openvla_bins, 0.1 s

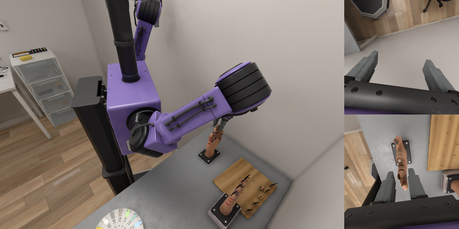R 234 56 802, -1 75 66, 66 50 -56, 29. L -105 -552 954, -1 75 66, -28 -64 72, 94. Base. Camera 816, 1 -75 -66

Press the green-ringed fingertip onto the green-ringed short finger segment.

135 127 118 128 127 127 77 128 128 128 128 128 128 255 128 128 128
